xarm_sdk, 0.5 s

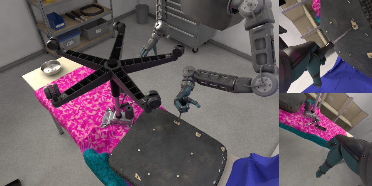R 162 -282 136, 0 0 -100, 100 0 0, 96, tips 15 -12 123, 21 106 124, 4 106 125, -13 107 122. L 379 293 229, 27 94 -19, -93 31 21, 23, tips -23 5 113, 20 -31 84, 6 -33 82, -9 -30 77. Base. Camera 940 666 1023, -41 -57 -71, -81 59 0
right.set_servo_cartesian([162.0, -282.2, 136.4, 179.8, 0.1, 89.8])
right.set_gripper_position(850)
right.move_thumb(15.0, -12.1, 123.0)
right.move_index(21.1, 105.7, 124.2)
right.move_middle(4.0, 106.4, 125.3)
right.move_ring(-12.5, 106.7, 121.6)
left.set_servo_cartesian([379.4, 293.3, 228.7, 132.6, 73.3, -154.8])
left.set_gripper_position(199)
left.move_thumb(-23.3, 5.4, 113.2)
left.move_index(19.5, -31.1, 84.2)
left.move_middle(5.8, -33.2, 82.2)
left.move_ring(-8.5, -30.0, 77.4)
base.move(0.0, 0.0, 0.0)

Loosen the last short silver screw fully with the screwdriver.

right.set_servo_cartesian([161.8, -281.6, 136.3, 179.8, 0.1, 89.8])
right.move_thumb(14.9, -12.0, 123.1)
right.move_index(21.1, 105.6, 124.3)
right.move_middle(3.9, 106.3, 125.3)
right.move_ring(-12.6, 106.7, 121.6)
left.set_servo_cartesian([420.7, 265.5, 229.6, 132.8, 72.8, -200.1])
left.set_gripper_position(198)
left.move_thumb(-23.6, 5.6, 113.3)
left.move_index(19.5, -30.7, 84.7)
left.move_middle(5.8, -33.3, 82.2)
left.move_ring(-8.5, -29.7, 77.5)
base.move(0.1, -0.1, 0.0)
